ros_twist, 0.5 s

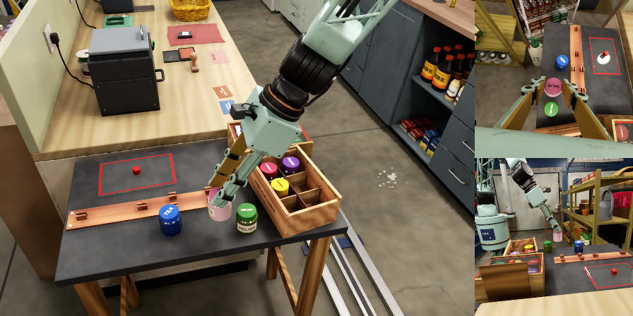R 586 644 156, 5 50 -87, 100 -8 1, 47. Base. Camera 7 737 740, 75 -17 -64, -22 -98 0

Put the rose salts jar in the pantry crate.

twist: {linear: {x: 0.063, y: -0.203, z: 0.076}, angular: {x: 0.01, y: 0.02, z: 0.21}}
gripper: {position: 0.039}
cmd_vel: {linear: {x: 0.000, y: 0.000}, angular: {z: 0.000}}
